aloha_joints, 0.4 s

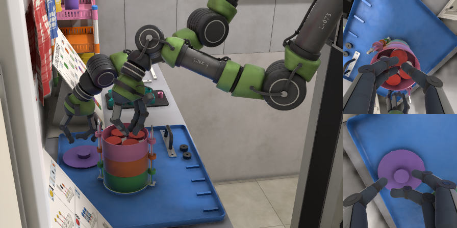R joints -12 29 52 -20 -44 -148, 686 -119 68, 0 0 -100, -98 17 0, 27, tips 0 -33 145, 12 31 147, -12 -10 124. L joints -24 13 97 -32 -84 -130, 560 70 193, 0 0 -100, 87 50 0, 5, tips 0 11 145, 12 -10 146, -12 -10 147. Torso joints 756. Base. Camera 660 1103 761, -18 -87 -45, -98 19 2
[-0.423, 0.222, 1.686, -0.555, -1.465, -2.264, 0.04, 0.000, 0.011, 0.145, 0.012, -0.010, 0.146, -0.012, -0.010, 0.147, -0.210, 0.504, 0.899, -0.350, -0.771, -2.584, 0.21, 0.000, -0.033, 0.145, 0.012, 0.031, 0.147, -0.012, -0.010, 0.124, 0.756, 0.000, 0.000, 0.000]

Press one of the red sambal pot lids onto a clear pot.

[-0.423, 0.208, 1.635, -0.559, -1.411, -2.229, 0.04, 0.000, 0.012, 0.146, 0.012, -0.011, 0.147, -0.012, -0.011, 0.147, -0.209, 0.504, 0.899, -0.350, -0.771, -2.584, 0.40, 0.000, -0.034, 0.145, 0.012, 0.033, 0.147, -0.012, 0.033, 0.147, 0.756, 0.000, 0.000, 0.000]
